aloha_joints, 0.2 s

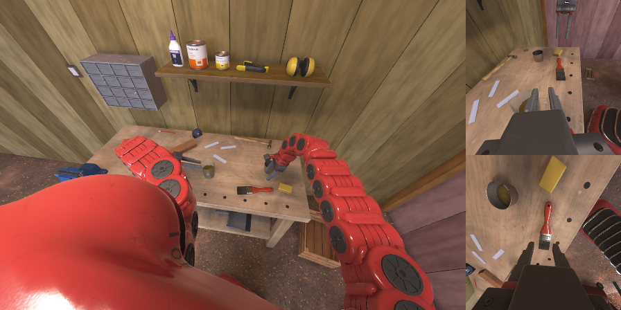R joints 4 31 -17 -2 17 -26 83, 654 125 1059, -4 28 -96, -84 -54 -12, 38. L joints 32 32 25 -10 38 -33 -141, 513 466 1079, 57 -65 -50, -76 -64 -4, 20. Torso joints 856. Camera 154 43 1723, 58 34 -74, 51 -86 0
[0.564, 0.563, 0.433, -0.171, 0.669, -0.571, -2.462, 0.25, 0.064, 0.536, -0.289, -0.036, 0.295, -0.454, 1.452, 0.47, 0.856]

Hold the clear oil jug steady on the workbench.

[0.566, 0.569, 0.434, -0.176, 0.654, -0.568, -2.462, 0.25, 0.065, 0.537, -0.290, -0.034, 0.296, -0.458, 1.456, 0.47, 0.840]
